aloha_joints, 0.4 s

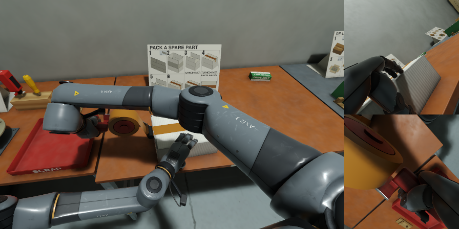R joints 82 6 -69 62 -136 78 79, 610 168 990, 95 -4 -30, -29 6 -95, 0, tips 30 73 98, 26 78 124, 6 31 75, -11 23 73. L joints 44 34 -93 107 -47 -45 105, 424 -158 902, 45 -46 -77, -55 53 -64, 88, tips 17 6 124, 28 -99 125, 6 -100 125, -17 -99 121. Torso joints 687. Base. Head -14 46. Camera 128 -19 1443, 68 -17 -72, -25 -97 0
[0.775, 0.592, -1.616, 1.864, -0.824, -0.791, 1.828, 0.92, 0.017, 0.006, 0.124, 0.028, -0.099, 0.125, 0.006, -0.100, 0.125, -0.017, -0.099, 0.121, 1.428, 0.097, -1.212, 1.088, -2.381, 1.356, 1.376, 0.00, 0.030, 0.073, 0.098, 0.026, 0.078, 0.124, 0.006, 0.031, 0.075, -0.011, 0.023, 0.073, 0.687, 0.000, 0.000, 0.000, -0.250, 0.799]

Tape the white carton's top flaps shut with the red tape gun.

[0.781, 0.589, -1.624, 1.859, -0.788, -0.787, 1.811, 0.77, 0.017, 0.006, 0.124, 0.027, -0.091, 0.127, 0.006, -0.089, 0.125, -0.017, -0.099, 0.121, 1.433, 0.132, -1.205, 1.125, -2.360, 1.384, 1.363, 0.00, 0.033, 0.091, 0.075, 0.025, 0.072, 0.124, 0.006, 0.032, 0.071, -0.011, 0.022, 0.071, 0.686, 0.000, 0.000, 0.001, -0.250, 0.799]
